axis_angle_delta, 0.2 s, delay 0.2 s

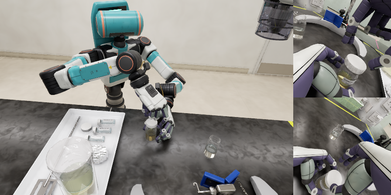R 655 -231 112, -1 0 -100, 97 22 -1, 54, tips 14 13 122, 24 82 123, 6 83 123, -9 31 77, -18 32 69. L 654 -235 35, -1 -91 -42, -100 2 0, 59, tips 15 -11 122, 24 -86 123, 6 -84 123, -9 -31 77, -18 -32 68. Camera 996 -593 557, -59 55 -58, 66 75 4

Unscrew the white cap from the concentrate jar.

right position: 0.0 -0.3 0.0; rotation: 0.00 0.00 -1.00 37.9; gripper: 5.4; thumb: 0.0 0.0 0.0; index: 0.0 0.1 0.0; middle: 0.0 0.0 0.0; ring: 0.0 0.0 0.1; little: 0.0 0.1 0.1
left position: 0.0 0.3 0.1; gripper: 5.9; thumb: 0.0 0.0 0.0; index: 0.0 0.2 0.0; middle: 0.0 0.0 0.0; ring: 0.0 0.0 0.0; little: 0.0 0.0 0.2
